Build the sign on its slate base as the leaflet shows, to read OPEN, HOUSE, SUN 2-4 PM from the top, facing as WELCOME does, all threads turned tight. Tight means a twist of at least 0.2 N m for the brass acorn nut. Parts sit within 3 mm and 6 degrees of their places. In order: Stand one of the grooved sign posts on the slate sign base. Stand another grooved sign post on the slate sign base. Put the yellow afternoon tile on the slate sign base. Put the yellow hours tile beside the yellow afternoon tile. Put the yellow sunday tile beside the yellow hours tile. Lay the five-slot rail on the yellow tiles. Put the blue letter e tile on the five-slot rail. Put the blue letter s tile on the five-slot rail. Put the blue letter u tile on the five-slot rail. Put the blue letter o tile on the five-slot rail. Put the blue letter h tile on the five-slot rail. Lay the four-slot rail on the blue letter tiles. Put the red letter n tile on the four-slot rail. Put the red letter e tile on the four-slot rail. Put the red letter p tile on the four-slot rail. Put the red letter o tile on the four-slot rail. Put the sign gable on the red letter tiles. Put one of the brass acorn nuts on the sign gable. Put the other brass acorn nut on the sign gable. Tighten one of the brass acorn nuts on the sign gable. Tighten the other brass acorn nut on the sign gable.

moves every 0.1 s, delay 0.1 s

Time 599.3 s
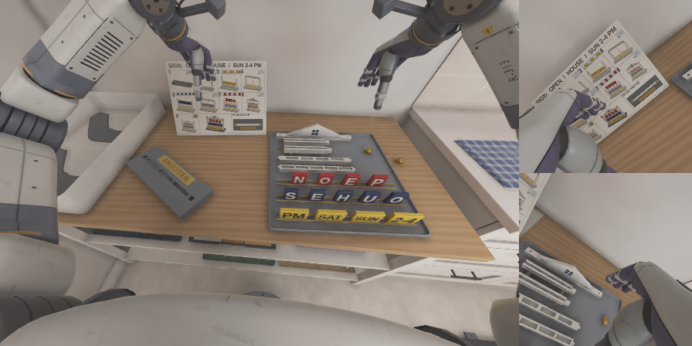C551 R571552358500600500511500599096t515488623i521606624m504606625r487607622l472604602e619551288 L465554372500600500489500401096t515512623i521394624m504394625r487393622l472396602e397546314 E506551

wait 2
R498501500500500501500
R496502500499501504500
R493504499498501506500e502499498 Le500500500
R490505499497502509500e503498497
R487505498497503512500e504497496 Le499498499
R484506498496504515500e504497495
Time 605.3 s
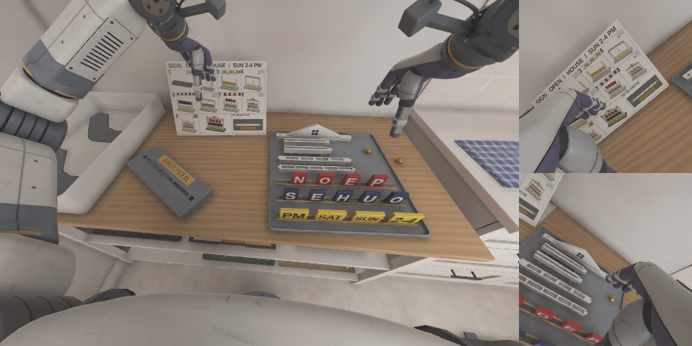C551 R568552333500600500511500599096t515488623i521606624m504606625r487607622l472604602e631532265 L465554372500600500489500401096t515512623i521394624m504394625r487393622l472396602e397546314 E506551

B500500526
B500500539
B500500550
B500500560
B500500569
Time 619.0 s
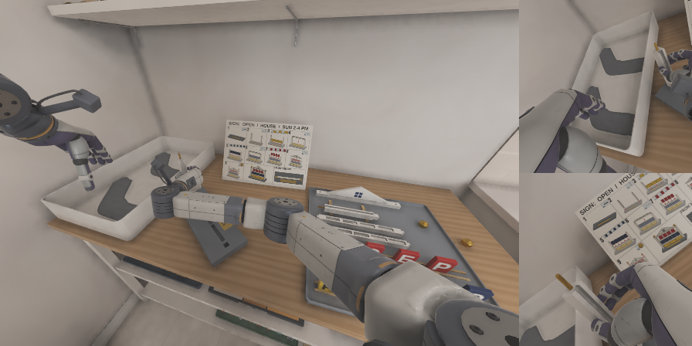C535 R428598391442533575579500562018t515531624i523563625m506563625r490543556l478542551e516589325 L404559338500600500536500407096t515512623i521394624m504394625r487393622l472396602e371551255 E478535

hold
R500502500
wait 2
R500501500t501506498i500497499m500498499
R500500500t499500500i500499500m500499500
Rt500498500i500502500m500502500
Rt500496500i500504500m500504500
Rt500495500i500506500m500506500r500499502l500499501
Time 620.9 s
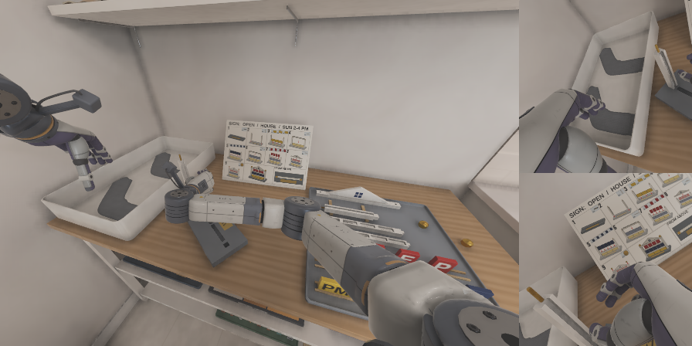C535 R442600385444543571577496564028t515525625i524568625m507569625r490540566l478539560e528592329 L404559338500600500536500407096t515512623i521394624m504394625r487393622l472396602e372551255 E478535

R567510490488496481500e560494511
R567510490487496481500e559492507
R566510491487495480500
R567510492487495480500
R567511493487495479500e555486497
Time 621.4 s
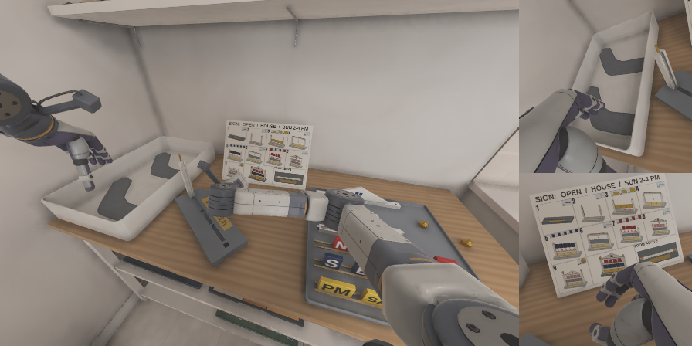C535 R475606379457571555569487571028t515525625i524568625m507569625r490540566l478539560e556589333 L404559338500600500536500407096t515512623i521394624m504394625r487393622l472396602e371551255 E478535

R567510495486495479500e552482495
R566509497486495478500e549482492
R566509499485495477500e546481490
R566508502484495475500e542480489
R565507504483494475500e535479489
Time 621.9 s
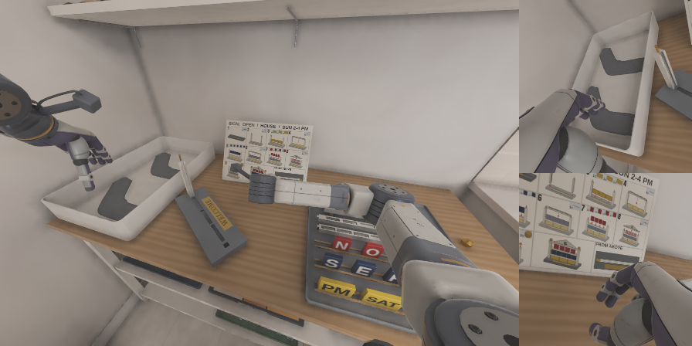C535 R511612376487594530555482581028t515525625i524568625m507569625r490540566l478539560e586580329 L404559338500600500536500407096t515512623i521394624m504394625r487393622l472396602e371551255 E478535

R566506506483494474500e533480488
R566505507483494474500e529481488
R566503506484494475500e526483487
R567503504485495476500e528485484
R567503498487495479500
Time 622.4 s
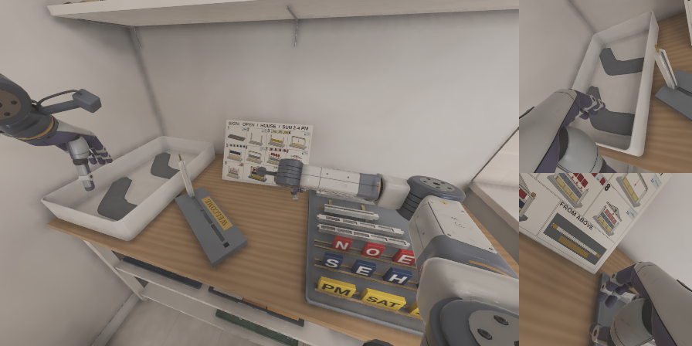C535 R542614377522597506541485590028t515525625i524568625m507569625r490540566l478539560e598572324 L404559338500600500536500407096t515512623i521394624m504394625r487393622l472396602e371551255 E478535

R567504493488496481500
R566506489489496483500
R566509487490496483500
R563512486490496484500
R559515485489496483500
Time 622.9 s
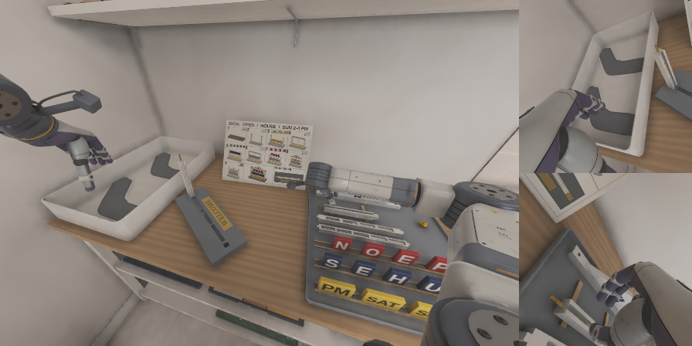C535 R576617372551585490531493595028t515525625i524568625m507569625r490540566l478539560e613567312 L404559338500600500536500407096t515512623i521394624m504394625r487393622l472396602e371551255 E478535

R550515487490497485500
R536513491493497488500
R521508495496498492500
R509504497
R502501499499500499500
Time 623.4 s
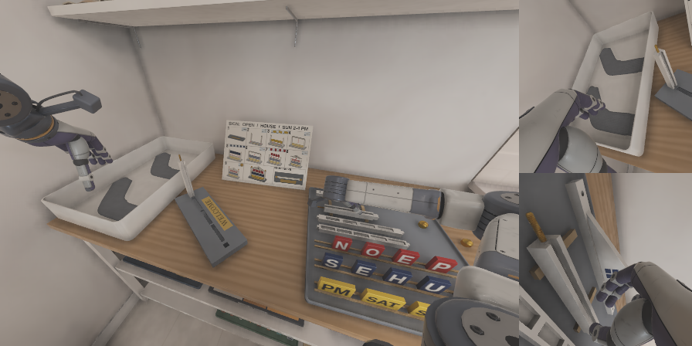C535 R595622367568571482526500597028t515525625i524568625m507569625r490540566l478539560e620566302 L404559338500600500536500407096t515512623i521394624m504394625r487393622l472396602e371551255 E478535

hold
hold
R499507501
R499514502501500501500t500505500i500495500m500495500
R499518502
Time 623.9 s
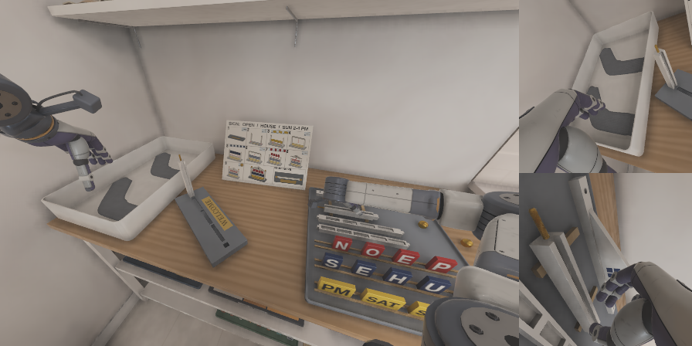C535 R595625367567572482526500597026t515526625i524567626m507568625r490540566l478539560e620566303 L404559338500600500536500407096t515512623i521394624m504394625r487393622l472396602e371551255 E478535

R500517501t500505500i500494500m500495500
R500511500t500500499i500494500m500495500
Rt500501500i500499500m500499500
Rt501506499i499498499m500498499r500500499l501500499
Rt501512497i499497498m499498498r500500497l501500497
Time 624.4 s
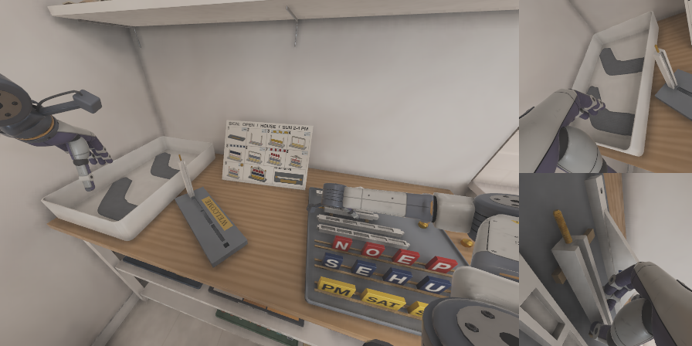C535 R595629367567572483526499597020t515528625i524562626m507563626r490540566l478539560e619568304 L404559338500600500536500407096t515512623i521394624m504394625r487393622l472396602e371551255 E478535

Rt501514496i499495498m499496498
Rt501512497m499495498r500500497l501500497
Ri499494498m500494498r500500497l501500497
Rr500500497
Rr500500497l500500498
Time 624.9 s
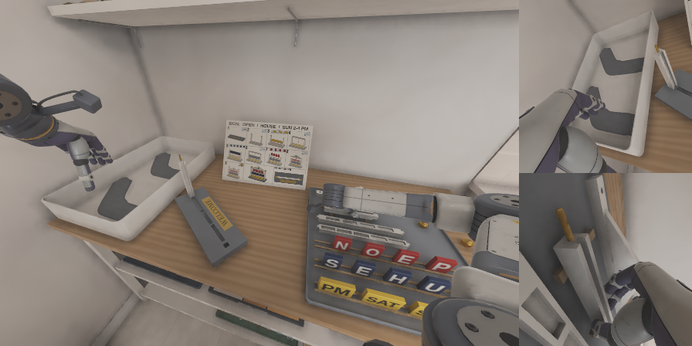C535 R595629367567572483526500597018t515530624i524563625m506563625r490540561l479539555e619568304 L404559338500600500536500407096t515512623i521394624m504394625r487393622l472396602e371551255 E478535

Rr500500497l500500498
hold
R500496500r500501498l500501498
R500490500
R500486500498497502500
R499489500493492505500r499501499l500501499
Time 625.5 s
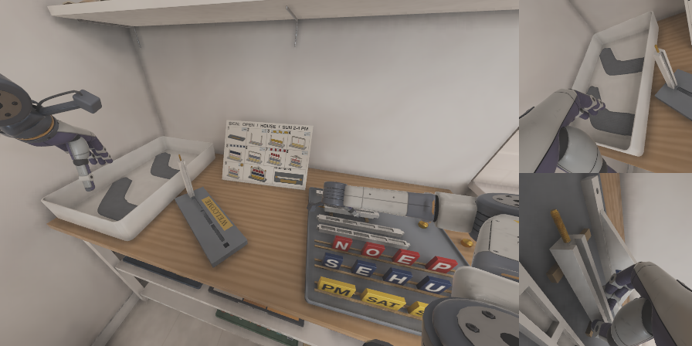C535 R595627367567572483525500597018t515530624i523563625m506563625r491541557l479540552e619567303 L404559338500600500536500407096t515512623i521394624m504394625r487393622l472396602e371551255 E478535

R498491500487486508500
R495491501483481511500
R487488499480477513500r500501499l500501499
R477485497479476514500
R466483492478475514500
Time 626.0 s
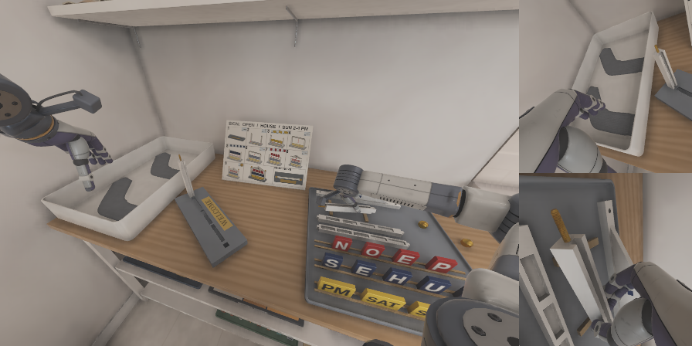C535 R591622367560578482496526596018t515530624i523563625m506563625r490542556l478542551e624563298 L404559338500600500536500407096t515512623i521394624m504394625r487393622l472396602e371551255 E478535

R458482488478475515500
R452482484478475515500e492497513
R449482481478475515500e488497519
R448483479478476514500
R446484478477476514500
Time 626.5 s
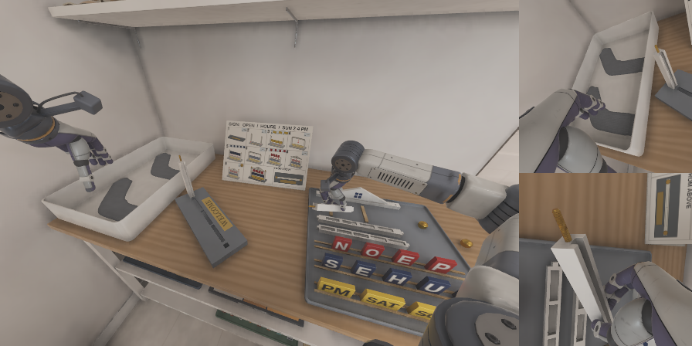C535 R567613359548584474446551566018t515530624i523563625m506563625r490542556l478542551e620561304 L404560338500600500536500407096t515512623i521394624m504394625r487393622l472396602e371551255 E478535

R444484477477475514500
R443485477477475514500
R442485476478475514500
R440486476478476514500e462507534
R439487476478476514500e459507533
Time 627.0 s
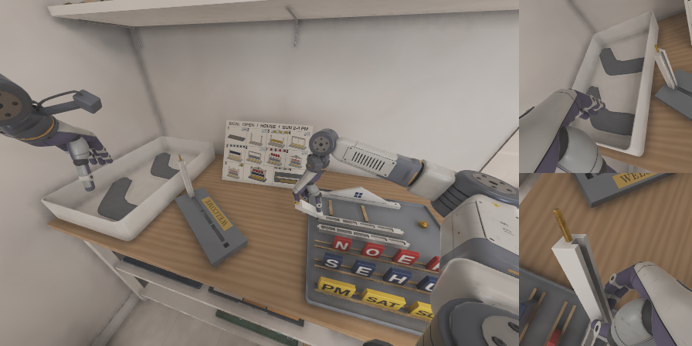C535 R542606349542583463417551522018t515530624i523563625m506563625r490542556l478542551e610563315 L404559338500600500536500407096t515512623i521394624m504394625r487393622l472396602e371551255 E478535

R438488477477476513500e453508533
R437490478478476513500
R436491479479477513500
R435494481480478513500
R434497483480479513500
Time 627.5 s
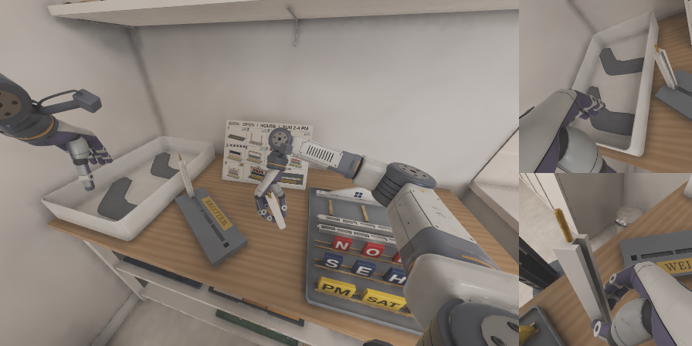C535 R508600337541576450410527466018t515530624i523563625m506563625r490542556l478542551e580570333 L404559338500600500536500407096t515512623i521394624m504394625r487393622l472396602e371551255 E478535

R433502487482480512500e425516515
R433508492484483510500e422514508
R439513499489487507500e425510502
R449517503492491505500e434509496
R465517505496495503500
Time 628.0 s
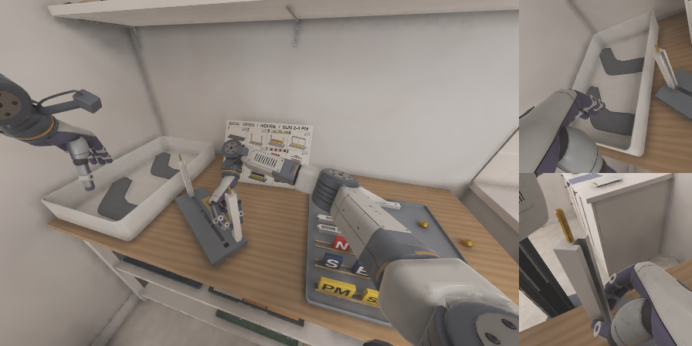C535 R480603334544570444419503441018t515530624i523563625m506563625r490542556l478542551e550575338 L404559338500600500536500407096t515512623i521394624m504394625r487393622l472396602e372551255 E478535

R481515504
R494511503
hold
R500501501
hold
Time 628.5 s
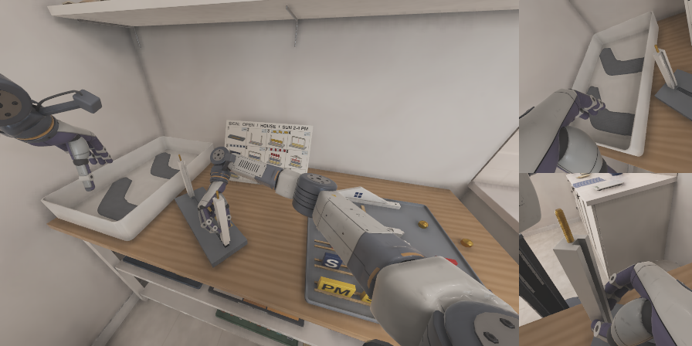C535 R473608335545569443421500438018t515530624i523563625m506563625r490542556l478542551e536578336 L404559338500600500536500407096t515512623i521394624m504394625r487393622l472396602e371551255 E478535

hold
R500502499501499500500
R499505498
R499506498501499500500
R499505499
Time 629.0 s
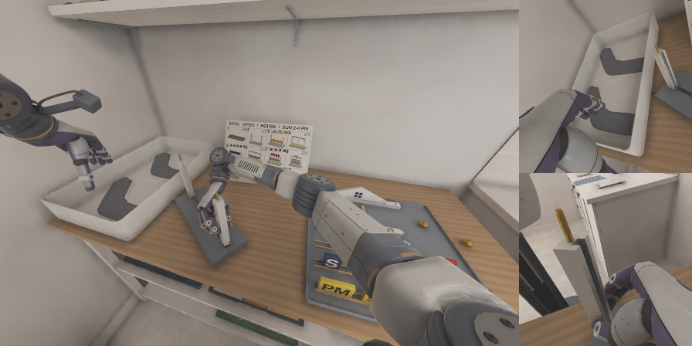C535 R472609335545570444422501438018t515530624i523563625m506563625r490542556l478542551e536578336 L404559338500600500536500407096t515512623i521394624m504394625r487393622l472396602e371551255 E478535

R500505500
R500506500
hold
R500502500
hold
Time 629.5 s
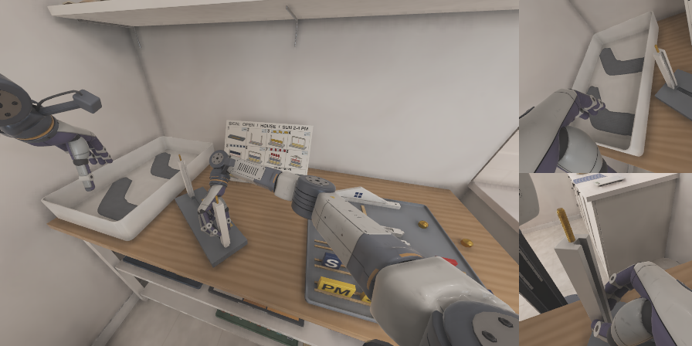C535 R472612335545570445422501438018t515530624i523563625m506563625r490542556l478542551e536579335 L404559338500600500536500407096t515512623i521394624m504394625r487393622l472396602e371551255 E478535

hold
R500503500
R500506500
R500508500
R500507500
hold
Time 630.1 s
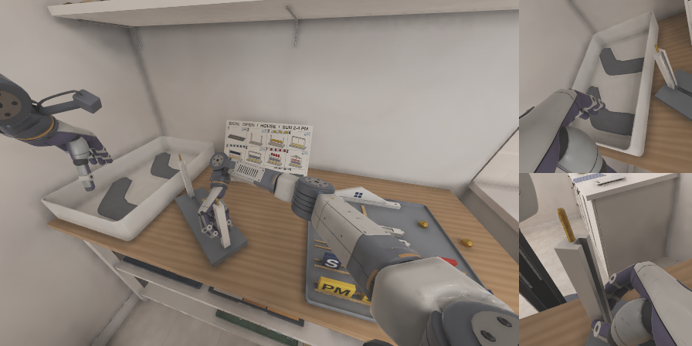C535 R472614335545570445422501438018t515530624i523563625m506563625r490542556l478542551e535580335 L404559338500600500536500407096t515512623i521394624m504394625r487393622l472396602e371551255 E478535

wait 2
Rt500506499i500497500m500497499
Rt501500500i500499500m500499500
Rt500498500i500502500m500502500
Rt500496500i500504500m500504500
Rt500496500i500505500m500505500
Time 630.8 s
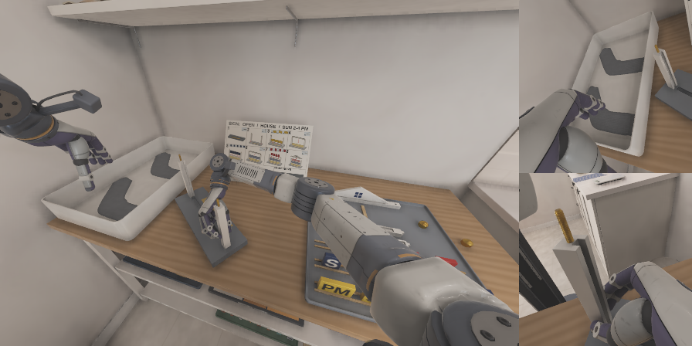C535 R472615335545570445422501438020t515528625i524563625m506563625r490542556l478542551e535580335 L404559338500600500536500407096t515512623i521394624m504394625r487393622l472396602e371551255 E478535

Rr500500501l500500501
Rr500500503l500498504
Ri500501500m500501500r500499504l501497504
R500498500m500501500r500498507l500499504 L500499500
R500495500l500500502e501493501 L500495500e500495500
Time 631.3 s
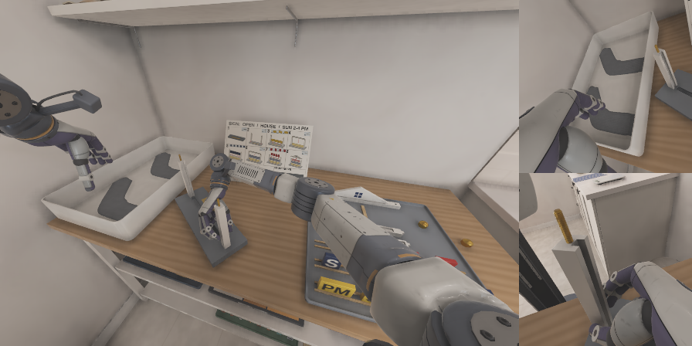C535 R472615335545570445422501438029t515524625i524569625m506569625r490541559l478539554e535580335 L404559338500600500536500407096t515512623i521394624m504394625r487393622l472396602e371551255 E478535

R500489500r500499504l500500502e501487501 L500490500e500489500
R500483500r500500502e501482500 L500483500e500483500
R500478499r500500502l501500502e500480500 L500478500e500479501
R500473500e501477500 L500473500e501476501
R500475500l500500502e501477500 L500475500e501477501
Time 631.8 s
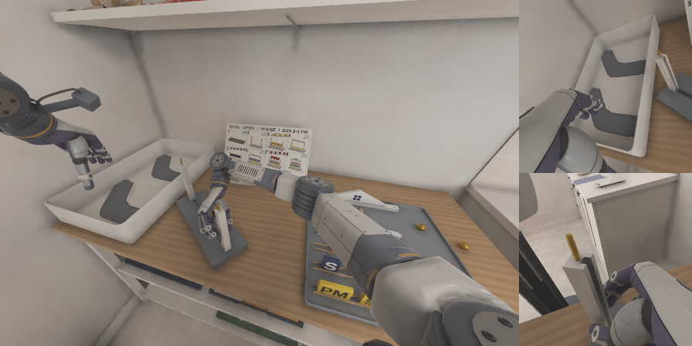C535 R472614335545570445422501438030t515524625i524569625m507569625r490540565l478539557e536579335 L404559338500600500536500407096t515512623i521394624m504394625r487393622l472396602e371551255 E478535

R500477500e501478500 L500477500e500478501
R500479500e500478500 L500478500e500479500
R500479500l501500501e500479500 L500479500e500479500
R500480500e500479500 L500480500e500479500
R500479500e500479500 L500479500e500479500
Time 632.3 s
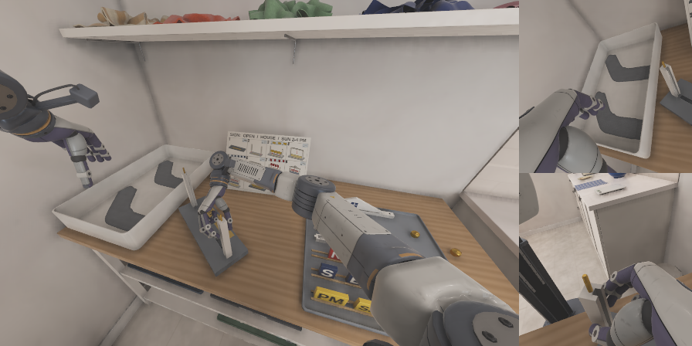C535 R472613335545570445422501438030t515524625i524569625m507569625r490540566l479539559e536578335 L404557338500600500536500407096t515512623i521394624m504394625r487393622l472396602e372549255 E478535

R500480500e500480500 L500480500e500480500
R500480500e500481500 L500480500e500480500
R500480500e500481500 L500481500e500480500
R500480500e500480500 L500480500e500480500
R500480500e500480500 L500480500e500480500
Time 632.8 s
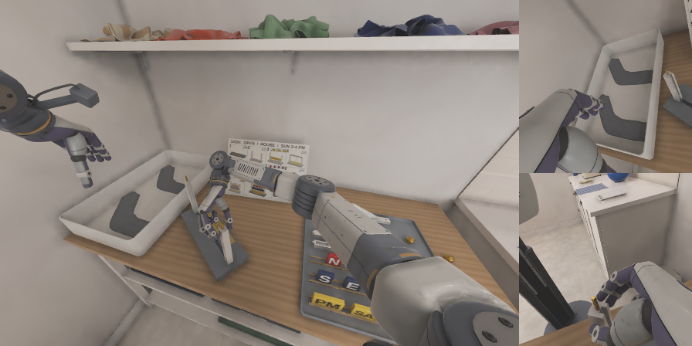C535 R472612335545570445422501438030t515524625i524569625m507569625r490540566l479539559e536579335 L404557338500600500536500407096t515512623i521394624m504394625r487393622l472396602e372550255 E478535

R500481500e500480500 L500480500e500481500
R500482500e500481500 L500481500e500481500
R500482500e500481500 L500482500e500482500
R500481500e500481500 L500482500e500481500
R500481500e500481500 L500481500e500481499
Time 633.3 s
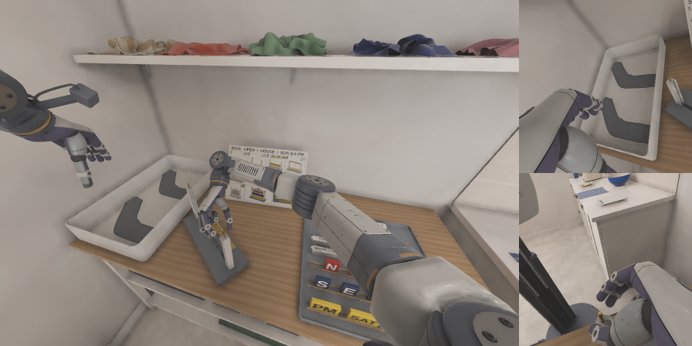C535 R472613335545570445422501438030t515524625i524569625m507569625r490540566l479539559e536578335 L404557338500600500536500407096t515512623i521394624m504394625r487393622l472396602e372549255 E478535

R500481500e500482500 L500481500e500481499
R500483500e500483500 L500483500e500483500
R500483500e500483499 L500483500e500483500
R500483500e500481499 L500483500e499482499
R500485500e499481499 L500485500e499482498
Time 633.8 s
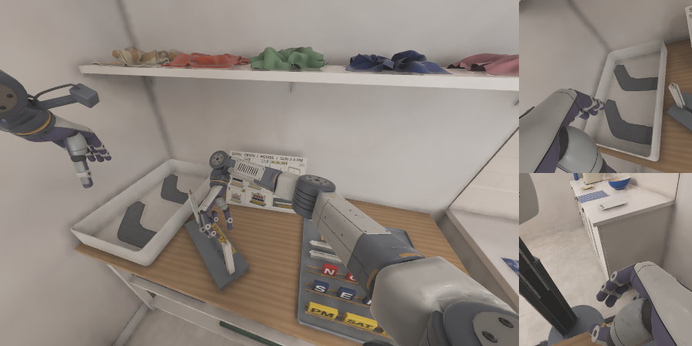C535 R472613335545570445422501438030t515524625i524569625m507569625r490540566l479539559e536578335 L404558338500600500536500407096t515512623i521394624m504394625r487393622l472396602e372549255 E478535

R500491500e499487499 L500491500e499488498
hold
R500500500 L500500500
hold
hold
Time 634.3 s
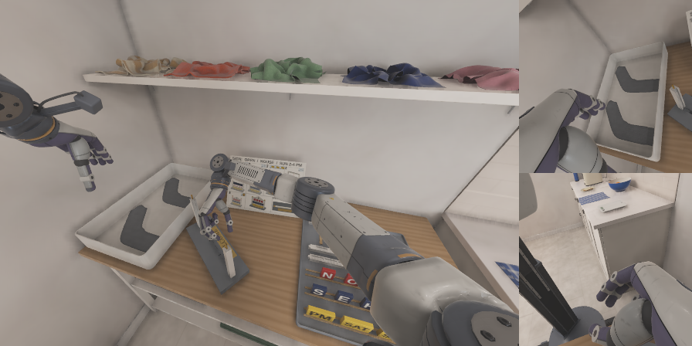C535 R472615335545570445422501438030t515524625i524569625m507569625r490540566l479539559e535580335 L404560338500600500536500407096t515512623i521394624m504394625r487393622l472396602e371551255 E478535

hold
hold
B503504494
B509511482
B516521466
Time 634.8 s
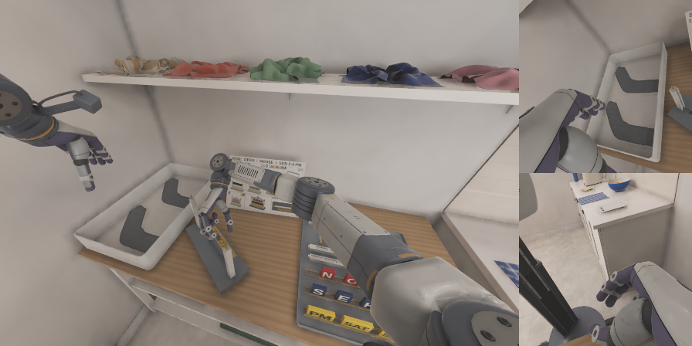C535 R472614335545570445422501438030t515524625i524569625m507569625r490540566l479539559e535580336 L404559338500600500536500407096t515512623i521394624m504394625r487393622l472396602e370551256 E478535

B523530453
B529539440
B531547432
B531552426
B529555423
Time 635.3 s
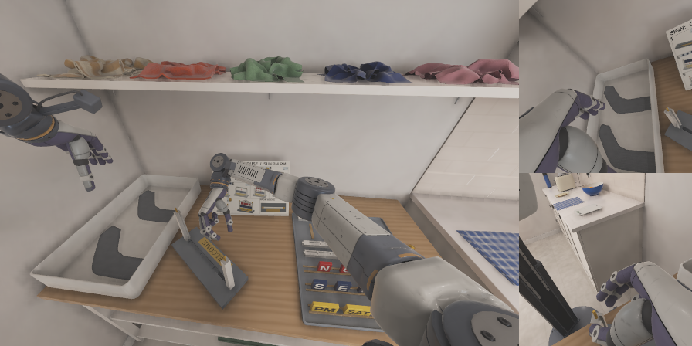C535 R473615335545570445422501438030t515524625i524569625m507569625r490540566l479539559e536580335 L404560338500600500536500407096t515512623i521394624m504394625r487393622l472396602e371551255 E478535

B525555425
B521552430
B517547438
B511539449
B507530461
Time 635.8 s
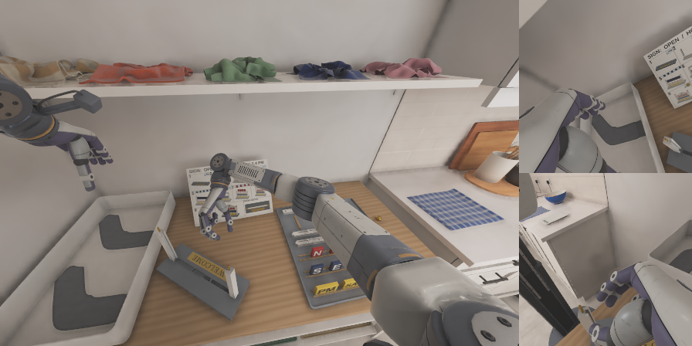C535 R473615335545570445422501438030t515524625i524569625m507569625r490540566l479539559e537580335 L405560338500600500536499407096t515512623i521394624m504394625r487393622l472396602e372551255 E478535

B503518476
hold
hold
hold
hold
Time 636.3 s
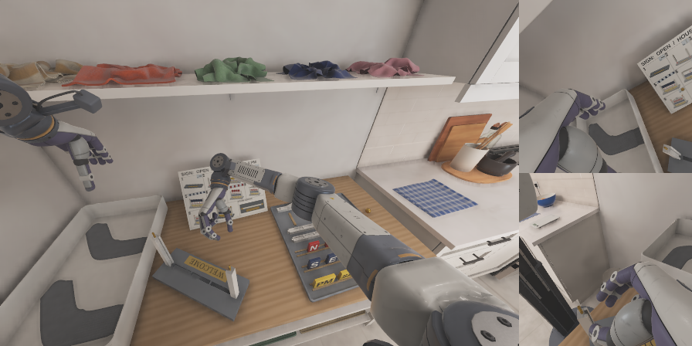C535 R472615335545570445422501438030t515524625i524569625m507569625r490540566l479539559e535580335 L404559338500600500536500407096t515512623i521394624m504394625r487393622l472396602e371551255 E478535

hold
hold
hold
hold
hold
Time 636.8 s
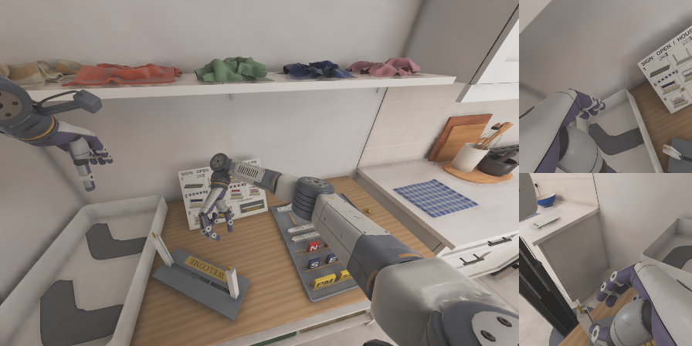C535 R473615335545570445422501438030t515524625i524569625m507569625r490540566l479539559e536580335 L404560338500600500536500407096t515512623i521394624m504394625r487393622l472396602e372551255 E478535

hold
hold
R507503499503504499500t500503500i500499500m500499500
R517507499506509498500t500507498i500497499m500497499r500500499l500500499
R533514498511515497500t500502500i500498500m500497500r500501500l500499500
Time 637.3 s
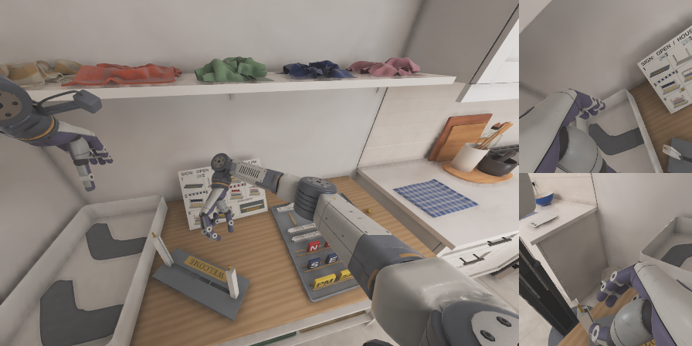C535 R475616335543571445419504442026t515527624i524568625m506568625r490540566l479539559e542581336 L405560338500600500536500407096t515512623i521394624m504394625r487393622l472396602e372551255 E478535

R544520498514521496500t500504499i500498500m500498500
R553525497517525495500t500506499i499497500m500498500r500501498l500500498
R555527496519527494500t500499500i500499500m500500501r500500501l500501500e588495484
R556529495519527494500i500501500m500501500r500499501l500500501e584491477
R555530494519527494500m500501500
